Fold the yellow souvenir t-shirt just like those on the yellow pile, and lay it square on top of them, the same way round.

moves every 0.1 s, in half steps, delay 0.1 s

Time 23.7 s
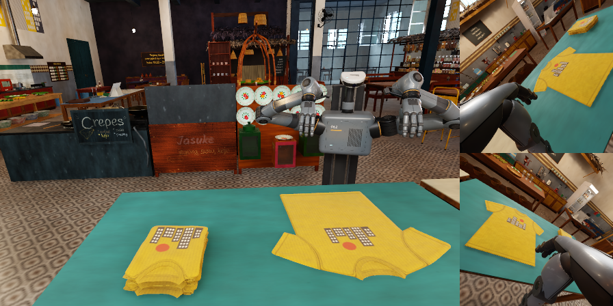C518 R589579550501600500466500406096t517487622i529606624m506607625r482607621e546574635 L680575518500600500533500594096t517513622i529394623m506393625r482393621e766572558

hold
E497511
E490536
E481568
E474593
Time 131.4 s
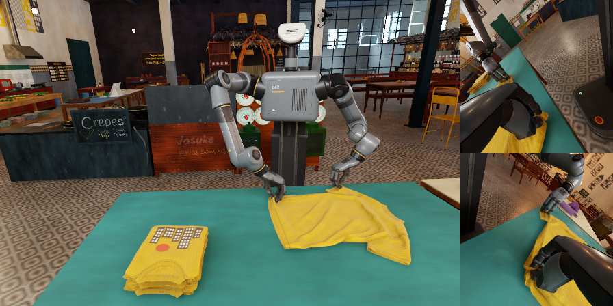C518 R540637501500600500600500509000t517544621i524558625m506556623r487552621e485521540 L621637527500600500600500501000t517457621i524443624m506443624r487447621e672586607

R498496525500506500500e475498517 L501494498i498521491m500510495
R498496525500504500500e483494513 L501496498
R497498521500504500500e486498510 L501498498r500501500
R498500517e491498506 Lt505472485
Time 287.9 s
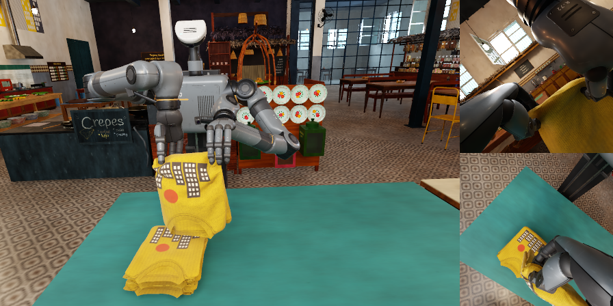C518 R450561411496573432504569573004t518538623i525558625m506559625r487554622e389517477 L487561408498583444505556583001t512459622i524442624m506441626r487449621e551582502

R469504458492500500500 L469506460490502501500
R469506458492500500500 L469506458490500501500
R471508458490502501500 L469508458490502501500
R471510458490502501500 L471508458490502501500m500514493
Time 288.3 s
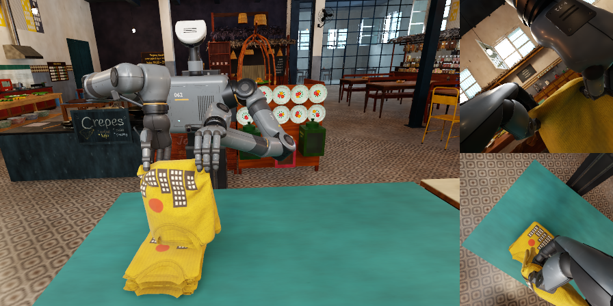C518 R443562401496568427504573568004t518538623i525558625m506559625r487554622e387518477 L480563399497579438505562579001t512459621i524442624m506440626r487449621e546581498

R471510458490500501500 L471510458490502501500
R473510456490500501500i498479491 L471512456490502503500
R473512456492500500500 L471514456490500503500
R473514456492500500500 L473514456490500501500e473492482
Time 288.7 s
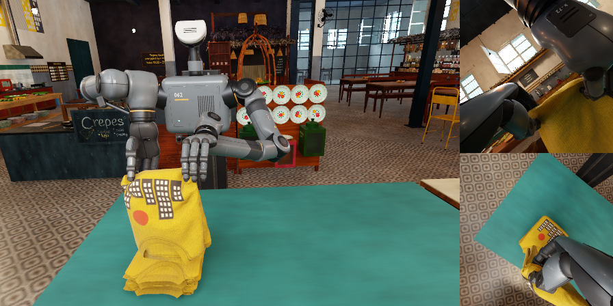C518 R437565391495563423504578563004t518538623i525558625m506559625r487554622e388519477 L474565389495574433505567574001t512458621i524442625m506440626r487449621e539581494

R475516455490502501500 L475514455490502501500
R480514461490502501500 L479514459492502500500
R484512467492500500500 L482514465492502500500
R486508475 L484508475
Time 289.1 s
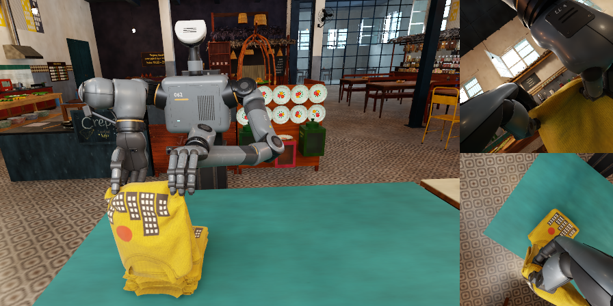C518 R431568381494558419505581558004t518538623i524558625m506559625r487553622e390522476 L468568378495570428505572569001t512458621i524442625m506440626r487449621e533579490

R491504483496500500500r500498499 L491506483496500500500i498521491
R498502492 L496502492
R500500498 L500500498
hold
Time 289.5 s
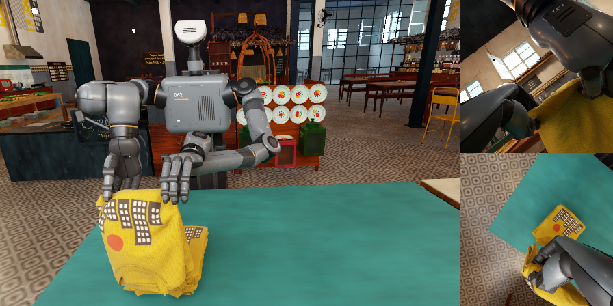C518 R429570377494556417504583556004t518538623i524558625m506559625r487553622e392523476 L466570374495567426505574567001t512458621i524442625m506440626r487449621e530579489

hold
hold
hold
hold
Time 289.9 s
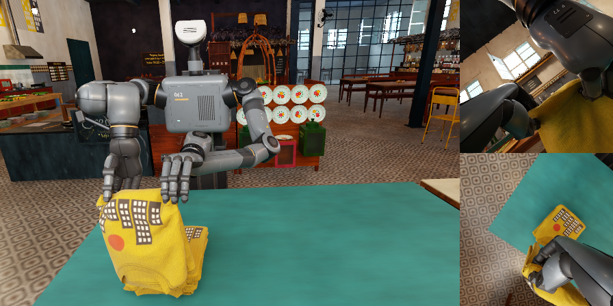C518 R429569377494556417504583556004t518538623i524558625m506559625r487553621e392523476 L466569374495567426505574567001t512458621i524442625m506440626r487449621e529579488

hold
hold
hold
hold
